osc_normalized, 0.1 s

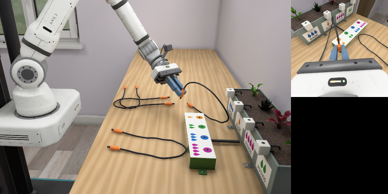R 609 20 111, 57 -62 -54, -70 -71 6, 12. Base. Camera 544 -823 464, -7 91 -41, 100 8 0

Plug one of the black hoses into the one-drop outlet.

[0.069, -0.070, -0.014, -0.058, -0.086, -0.015, 1.00, 0.000, 0.000, 0.000]
